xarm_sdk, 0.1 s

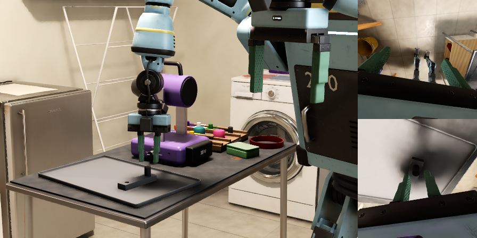R 321 -450 71, 9 8 -99, -67 74 0, 30. L 526 215 359, 0 0 -100, 0 -100 0, 110. Base. Camera 1165 781 483, -60 -78 -20, -79 61 0
right.set_servo_cartesian([321.2, -450.3, 70.6, 179.9, 7.1, -138.0])
right.set_gripper_position(229)
left.set_servo_cartesian([526.4, 214.7, 359.3, -180.0, -0.3, 0.1])
left.set_gripper_position(850)
base.move(0.0, 0.0, 0.0)

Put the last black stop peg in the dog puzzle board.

right.set_servo_cartesian([324.1, -452.0, 68.8, 180.3, 7.0, -137.5])
left.set_servo_cartesian([526.0, 214.9, 359.5, -180.0, -0.3, 0.1])
base.move(0.0, 0.1, 0.0)
